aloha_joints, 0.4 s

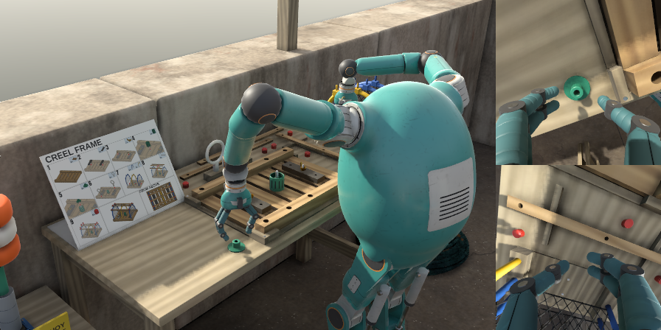R joints 86 61 -74 100 91 -84 19, 475 -202 126, 0 0 -100, 79 62 0, 26, tips 0 -22 145, 12 21 146, -12 21 147. L joints 63 131 -105 136 -98 40 -83, 140 487 51, -1 0 -100, -20 -98 0, 57, tips 0 37 145, 12 -37 147, -12 -36 147. Torso joints 478. Base. Camera -1063 1175 955, 77 -46 -44, -52 -85 0
[1.099, 2.286, -1.840, 2.381, -1.703, 0.690, -1.448, 0.45, 0.000, 0.037, 0.145, 0.012, -0.037, 0.147, -0.012, -0.036, 0.147, 1.498, 1.070, -1.288, 1.752, 1.585, -1.468, 0.338, 0.20, 0.000, -0.022, 0.145, 0.012, 0.021, 0.146, -0.012, 0.021, 0.147, 0.478, 0.000, 0.000, 0.000]

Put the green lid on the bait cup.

[1.082, 2.235, -1.871, 2.362, -1.769, 0.647, -1.388, 0.37, 0.000, 0.032, 0.145, 0.012, -0.032, 0.147, -0.012, -0.031, 0.147, 1.498, 1.070, -1.288, 1.752, 1.585, -1.468, 0.338, 0.20, 0.000, -0.022, 0.145, 0.012, 0.020, 0.146, -0.012, 0.022, 0.147, 0.477, 0.000, 0.000, 0.000]
